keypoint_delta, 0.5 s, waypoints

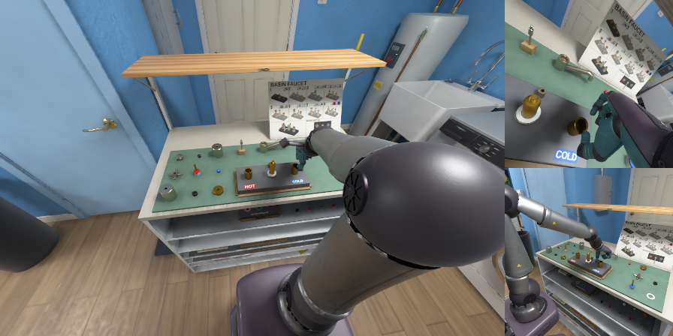R 191 490 500, 0 100 0, 8 0 100, 20, tips 17 22 107, 17 71 108, 6 44 74, -10 41 66, -21 39 59. Base. Head -7 46. Camera 580, 0 72 70, 100 0 0

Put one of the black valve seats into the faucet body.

R685492573495501497503500505t499500500i500500500m500500500r500500500l500500500 B500500500
